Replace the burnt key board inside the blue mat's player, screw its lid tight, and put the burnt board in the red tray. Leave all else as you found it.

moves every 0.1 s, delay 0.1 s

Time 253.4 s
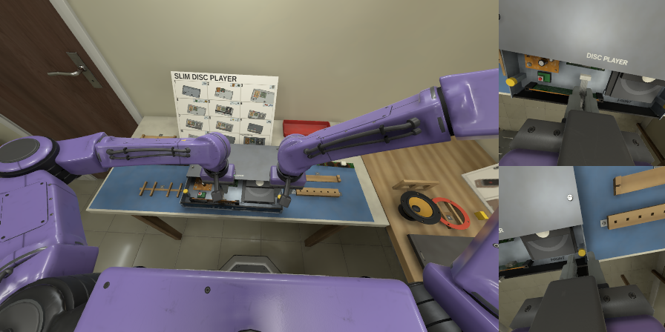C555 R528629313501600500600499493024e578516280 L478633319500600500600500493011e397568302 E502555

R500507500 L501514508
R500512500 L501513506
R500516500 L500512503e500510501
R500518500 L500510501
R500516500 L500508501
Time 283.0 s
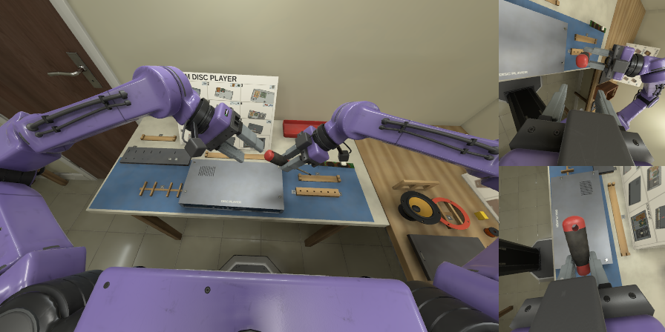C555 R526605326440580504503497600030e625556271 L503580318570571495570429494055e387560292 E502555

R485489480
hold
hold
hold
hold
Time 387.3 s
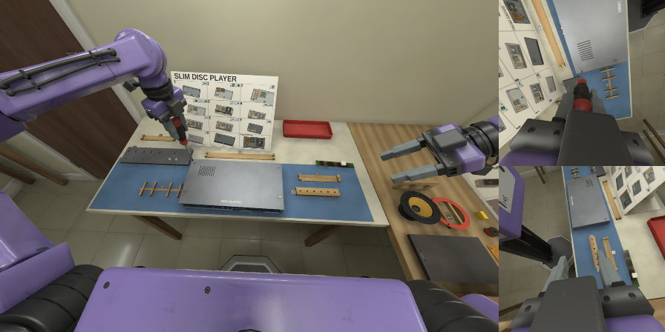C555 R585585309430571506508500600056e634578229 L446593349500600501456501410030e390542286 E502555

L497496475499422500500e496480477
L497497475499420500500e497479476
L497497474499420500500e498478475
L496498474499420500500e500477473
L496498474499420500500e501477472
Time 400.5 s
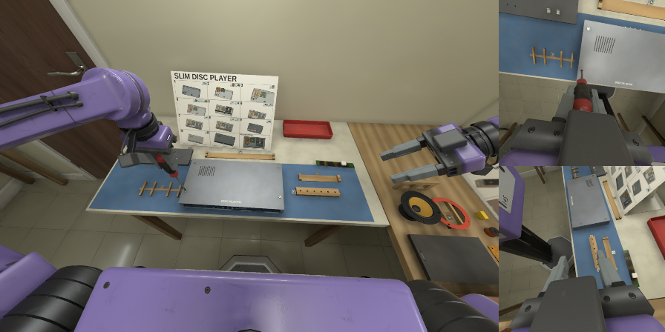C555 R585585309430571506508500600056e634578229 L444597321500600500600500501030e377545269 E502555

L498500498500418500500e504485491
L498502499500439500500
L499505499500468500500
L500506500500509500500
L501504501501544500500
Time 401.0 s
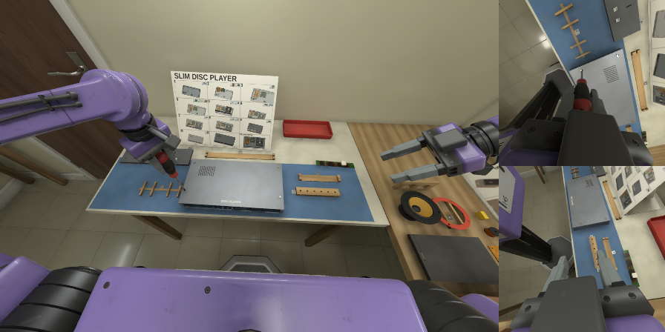C555 R585585309430571506508500600056e634578229 L443598320500600500561500579030e379540267 E502555

L501503502501568500500e494517508
L501503502501580500500
L501503502500584500500
L502503501500586500500e495518508
L502503501501587500500
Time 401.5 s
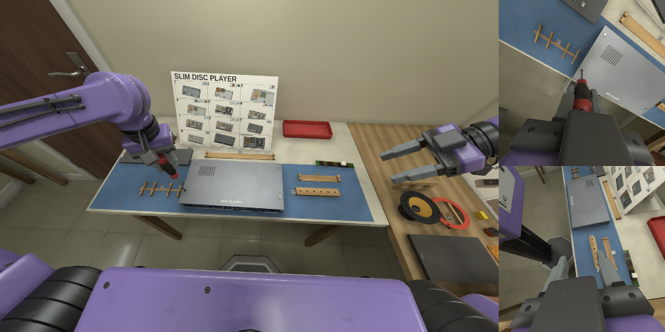C555 R585585309430571506508500600056e634578229 L444599321500600500595500530030e377544269 E502555

L502503500501587500500
L501503500501587499500
L501503500501587499500e496518505
L501503499501587499500
L501503499501587499500
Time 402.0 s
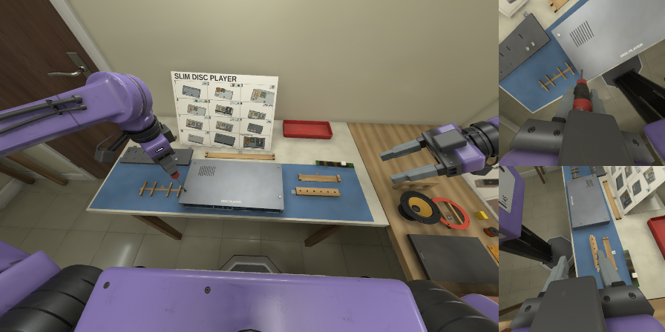C555 R585585309430571506508500600056e634578230 L444599320500600500560500420030e376549272 E502555

L500503499501587499500
L500503499501587499500
L500503499501587499500e497515502
L499503499501587499500
L499503499501587499500
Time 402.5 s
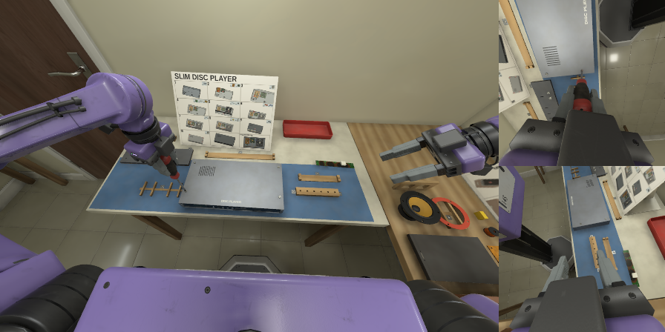C555 R585585309430571506508500600056e634578230 L444599320500600500464500407030e376554273 E502555

L498503499501587499500
L498503500500587499500e497515501
L498503500500587499500
L498503501500587499500
L498503501500583499500
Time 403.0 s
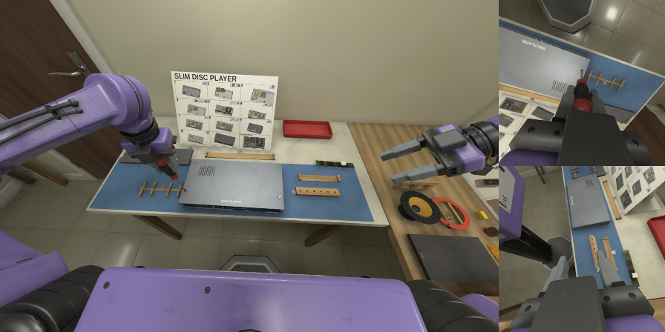C555 R585585309430571506508500600056e634578230 L444599319499600500400499503030e375558274 E502555

L499503501500562499500
hold
L500502501500517499500
hold
hold
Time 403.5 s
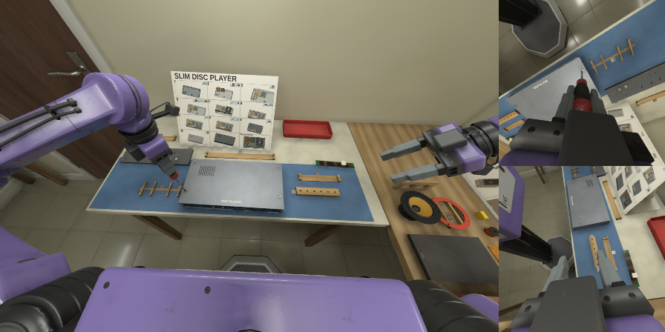C555 R585584309430571506508500600056e634578230 L443599320500600500429500570030e375560274 E502555

hold
hold
L500499500
L500496500500496500500
L501495499500476500500
L502496499500451500500e501494500
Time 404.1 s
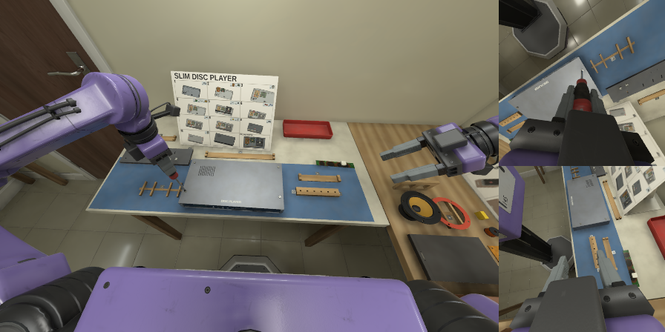C555 R585584309430571506508500600056e634578229 L443598319500600500430500571030e375560274 E502555

L502498499500431500500e501493499
L502499499500420500500
L502499500500416500500
L502499500500415500500
L502499501500415500500e502490499
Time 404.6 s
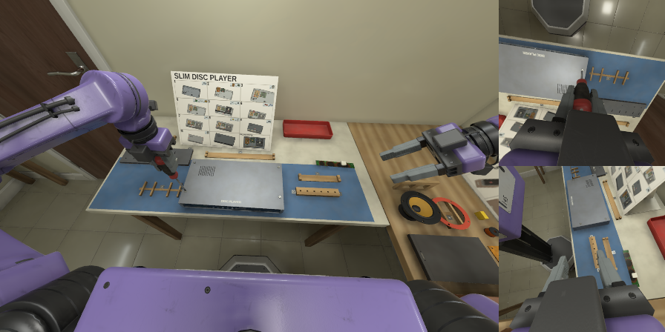C555 R585585309430571506508500600056e634578229 L444598319500600500400500499030e375558273 E502555

L502500501500415500500
L501500502500414500500
L501500502500414500500
L500500502499414500500e501489497
L500499502500414500500
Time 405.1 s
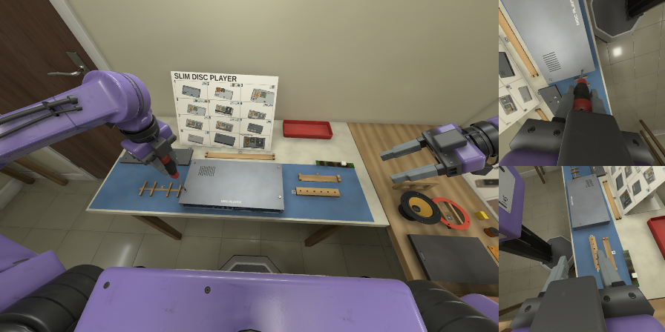C555 R585585309430571506508500600056e634578229 L445598320500600500457500410030e376553273 E502555

L500499502500414500500
L499499502500414500500
L499500502500414499500e503488495
L498500502500414499500
L498500501500415499500
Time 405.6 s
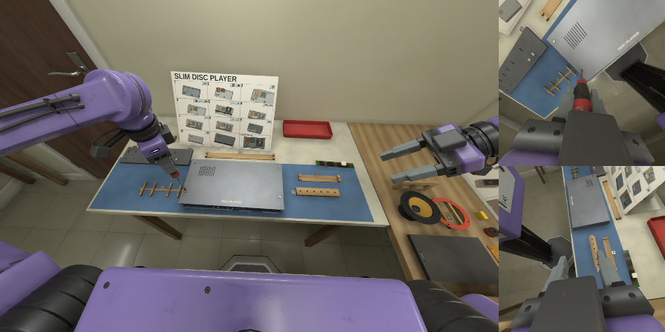C555 R585585309430571506508500600056e634578229 L445598320500600500563500422030e377548271 E502555

L497499501500415500500e503486493
L498499500499414500500
L498499499499414500500e504485493
L498499499500414500500
L498500498500418500500
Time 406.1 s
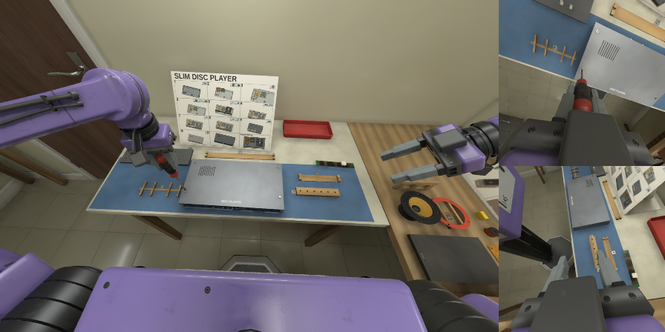C555 R585585309430571506508500600056e634578229 L444598321500600500597500523030e378543269 E502555

L498503498500439500500e503488492
L499506499500468500500
L500506500500509500500
L501504501500544500500
L501503502501568500500e494519509
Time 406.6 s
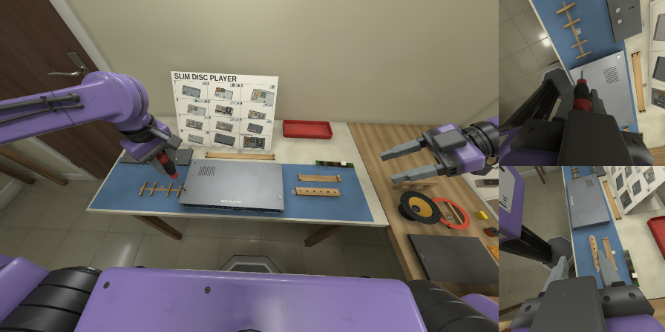C555 R585585309430571506508500600056e634578230 L443599320500600500560500580030e379539266 E502555

L502502502500580500500
L502502501500584499500
L502502501500586499500e495519508
L502503500501587499500
L502503500501587499500
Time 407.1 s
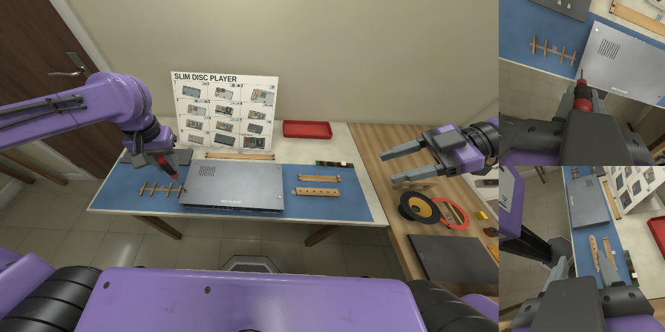C555 R585585309430571506508500600056e634578229 L444599321500600500600500497030e378545270 E502555

L502502499501587499500e496518506
L501502499501587499500
L501502499501587499500
L501502499501587499500
L501502499501587499500e497515503
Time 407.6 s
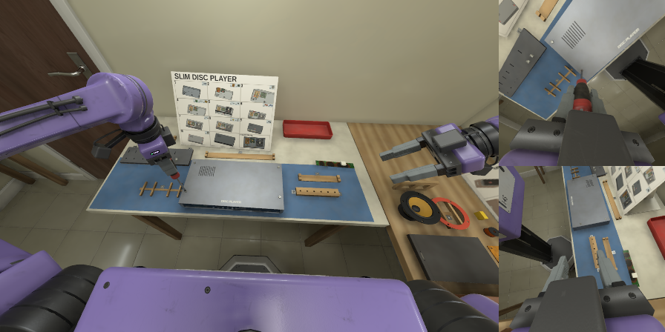C555 R585585309430571506508500600056e634578229 L445599320500600500541500409030e376550272 E502555

L500502499501587499500
L500502499501587499500
L499502499501587499500
L499502499501587499500e497514501
L499502499501587499500
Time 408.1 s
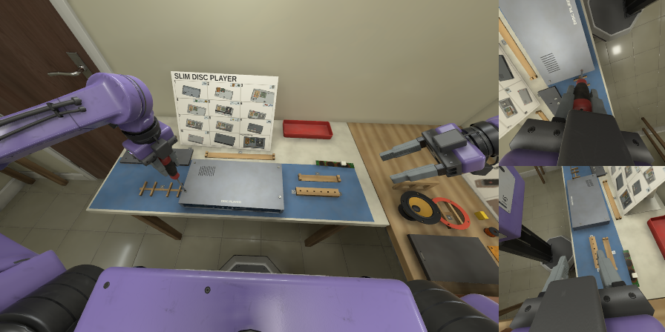C555 R585585309430571506508500600056e634578229 L444599319499600500435499424030e376554273 E502555

L498502500500587499500
L498502500500587499500
L498502501500587499500e497515501
L498502501500583499500
L499502501500562499500
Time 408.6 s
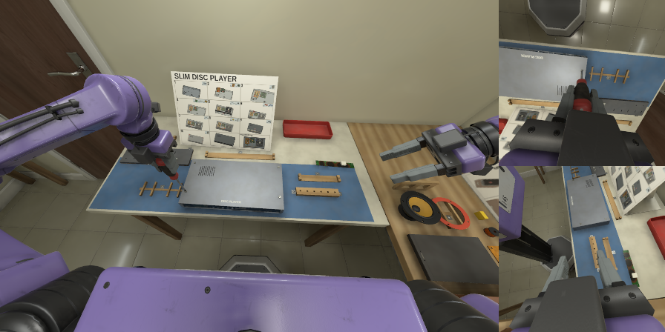C555 R585585309430571506508500600056e634578229 L444599319499600500403499526030e375558274 E502555

hold
L500502500500517499500
hold
hold
hold
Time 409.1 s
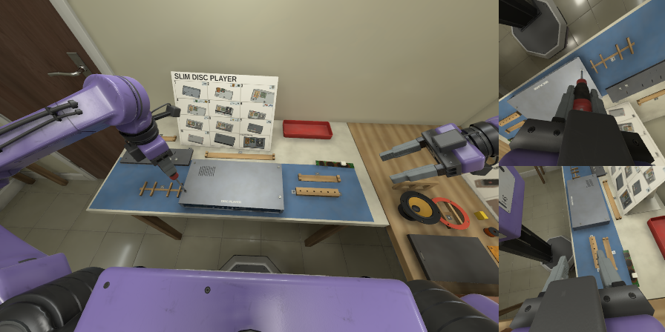C555 R585585309430571506508500600056e634578229 L443599319500600500430500571030e375561274 E502555

hold
L500499500
L500496500500496499500
L501496500500475499500
L502496500500451499500
L502497499500431500500
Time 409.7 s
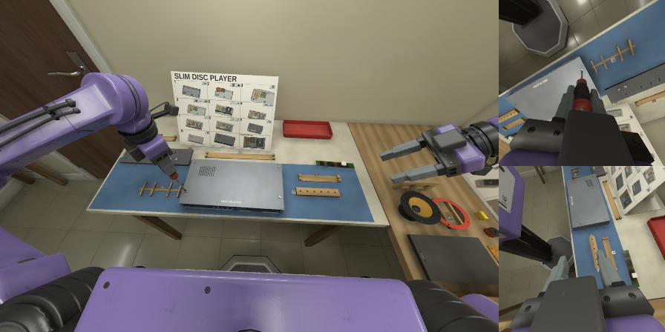C555 R585585309430571506508500600056e634578229 L444598319501600500423500564030e375561274 E502555

L502499499499420500500
L502499500499416500500e502490499
L502500501500415500500
L502499501500415500500
L502499501500415500500
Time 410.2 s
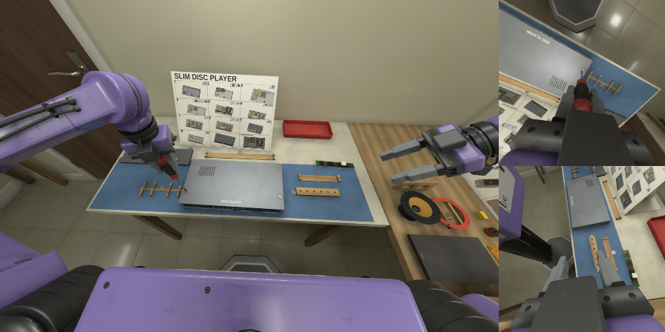C555 R585585309430571506508500600056e634578229 L444598319501600500403501477030e375557273 E502555

L501499502500414500500e502489498
L501500502499414500500
L500500503499414500500
L500500502499414500500
L499499502500414500500e502489496
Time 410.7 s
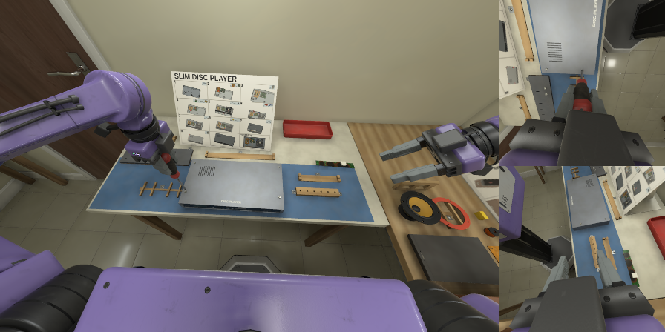C555 R585585309430571506508500600056e634578229 L445598320500600500489500401030e376552272 E502555

L499499502500414500500
L498500502500414500500
L498500502500415500500
L497500501500414500500e502487493
L497499500500414500500
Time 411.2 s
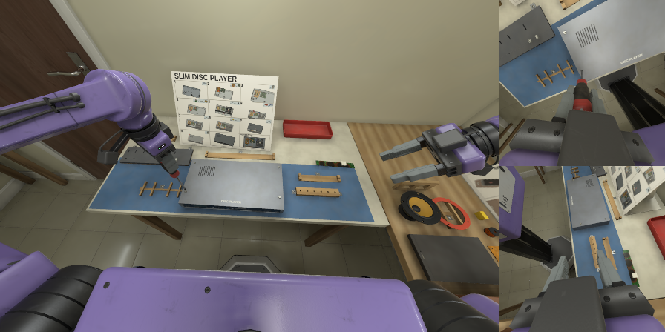C555 R585585309430571506508500600056e634578229 L444598321500600500585500447030e377547271 E502555

L497499499500414500500
L498499499500415499500e504484491
L498500499500415499500e503489493
L499500498500419499500e502492494
L499503499500439500500
